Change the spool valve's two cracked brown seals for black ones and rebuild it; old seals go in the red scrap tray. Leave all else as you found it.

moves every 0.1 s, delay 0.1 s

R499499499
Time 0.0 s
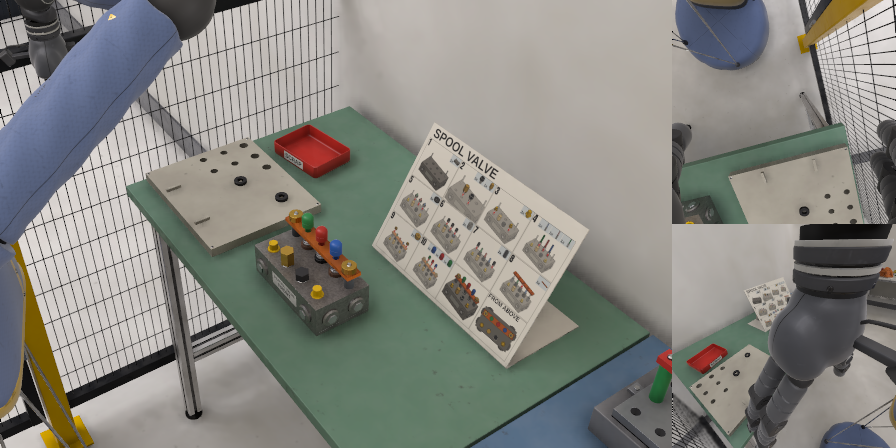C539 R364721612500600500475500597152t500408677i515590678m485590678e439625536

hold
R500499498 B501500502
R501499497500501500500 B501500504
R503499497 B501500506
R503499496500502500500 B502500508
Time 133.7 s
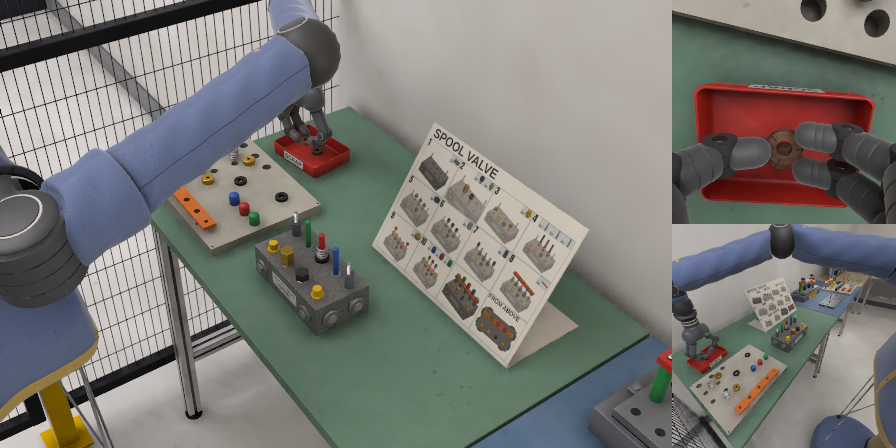C539 R480785685500600500432500573017t500478658i515517660m485518661e483669579

R498520500e495515508
R498522501e497517506
R499519500
R499512499t500503498i500496498m500497498
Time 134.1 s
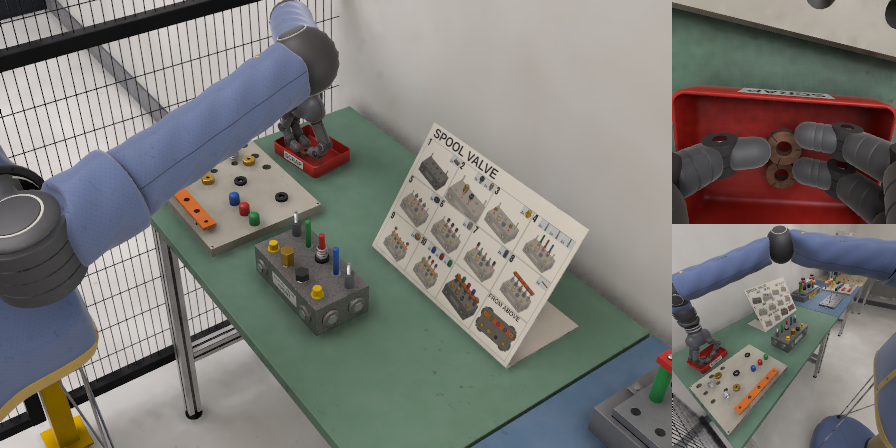C539 R480794685499600500432500573017t500478658i515517660m485518661e483674581

R498504500t500501499i500499499m500499499
R498500500500501499500t500499500i500501500m500501500
Rt500498500i500503500m500502500
R499499500500500500500t500496500i500504500m500504500
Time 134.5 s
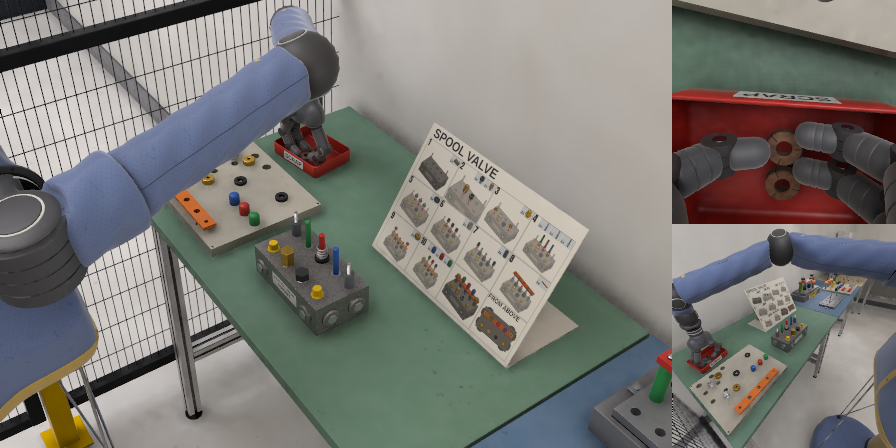C539 R480796685500600500432500574018t500477658i515518660m485519660e482675581

Rt500495500i500504500m500505500
Rt500498500i500504500
hold
hold
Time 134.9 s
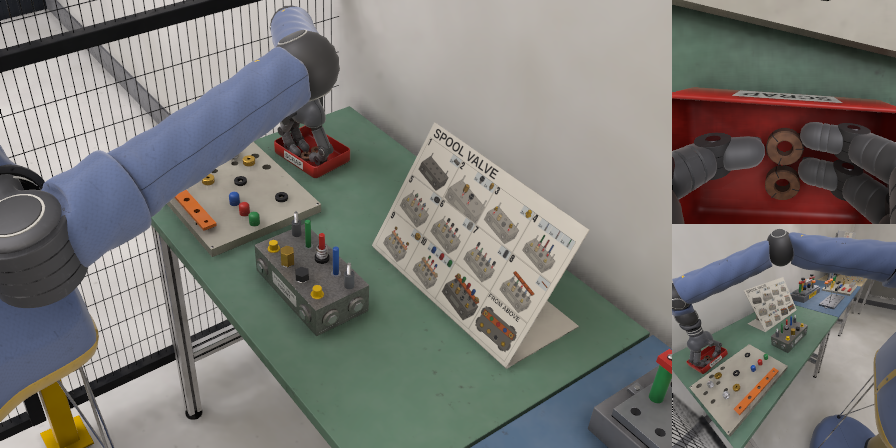C539 R480796685500600500432500573027t500474658i515523660m485523660e483675581

hold
R498491500
R498482499t500501501
R498472495500497500500
R496469490500494500500t500497500i500504499m500503499
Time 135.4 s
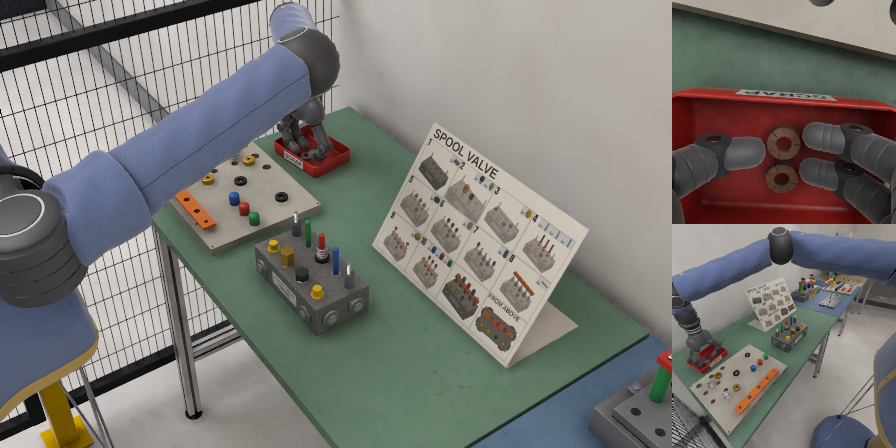C539 R480791685500600500432500573026t500474659i515523660m485523660e484671579

R494478482500489500500i500504500m500504500
R492490475500484500500e512483484
R491497471499481500500m500502500e513486482
R491496471499481500500i500501500e514489481
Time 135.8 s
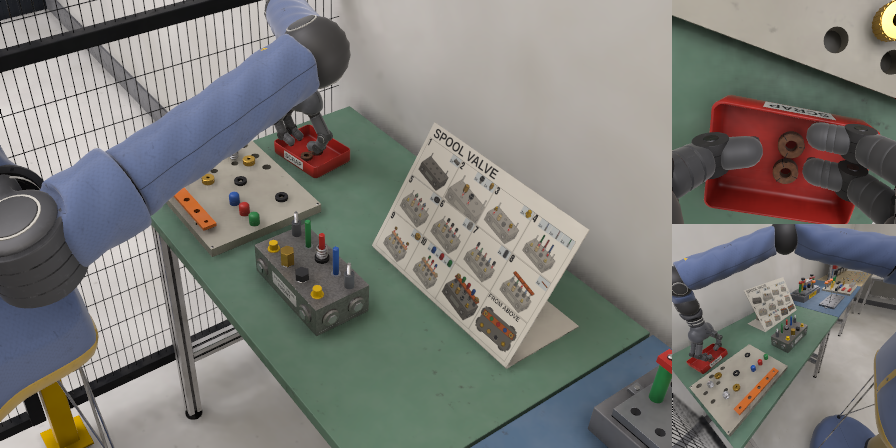C539 R477784676500600500419500559033t500471658i515527660m485527660e490662571

R491497471499481500500e514490481
R491496471500481500500e512489483
R490497471499481501500
R491497471499482501500
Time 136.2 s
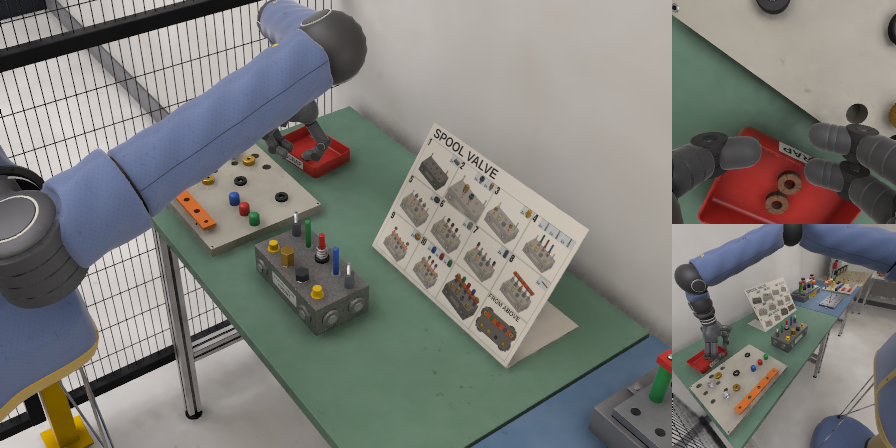C539 R474783664501600501406500533034t500471658i515528660m485527660e496657562

R491497471500482500500
R491497471500481500500
R491497472499481500500
R491497472499481500500e506488485
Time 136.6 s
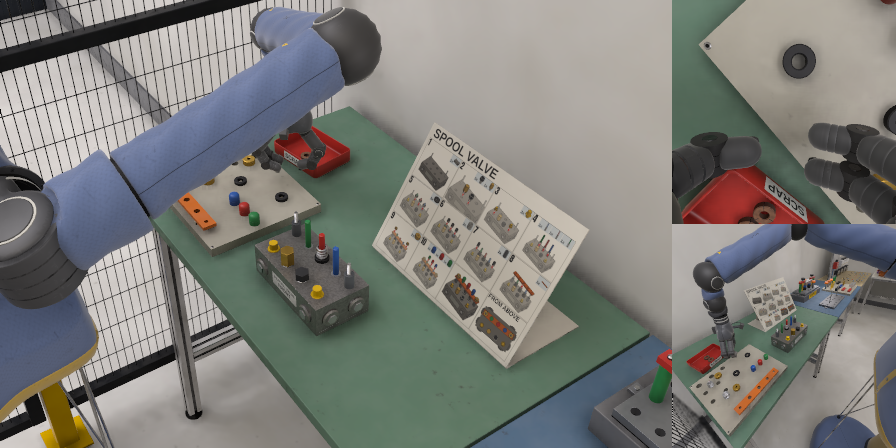C539 R471782651500600501400500505034t500471658i515528660m485527660e500652554

R491497473499483500500
R492497475499485501500
R494497482499488501500
R496498489500492500500
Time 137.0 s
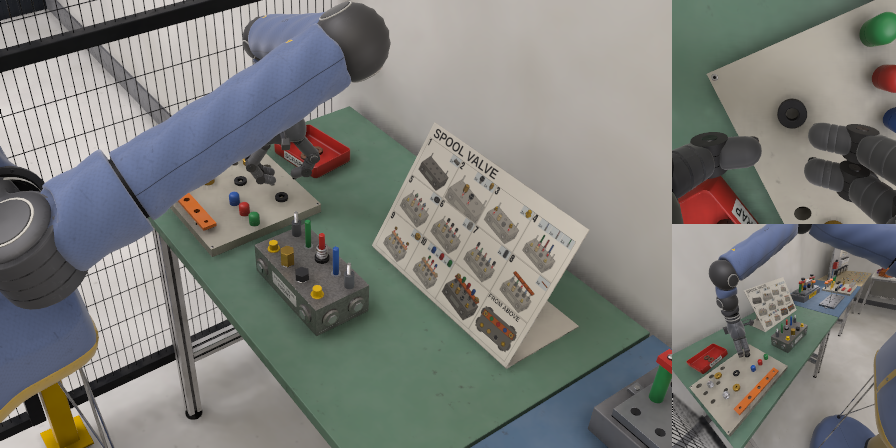C539 R467781640500600500402500480034t500471658i515528660m485527660e503647547

R497499495
hold
hold
hold
R499505500
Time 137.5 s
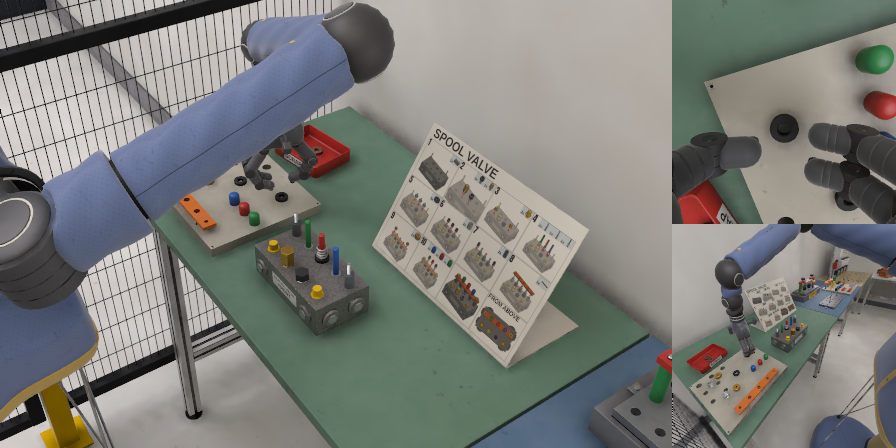C539 R467781638500600500403500476034t500471658i515528660m485527660e503647547

R499511500
R499518500
R499520500
R499516500e500511506
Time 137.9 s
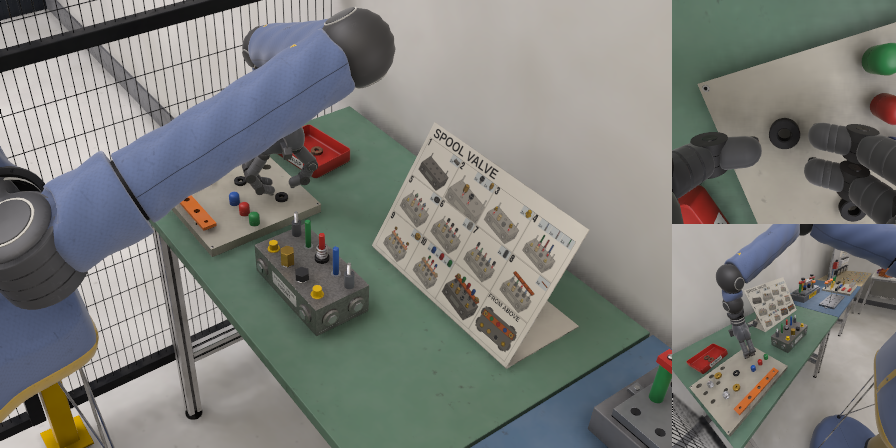C539 R467787638500600500403500476034t500471658i515528660m485527660e504652548

R499510500
R499504500500500500500
hold
hold
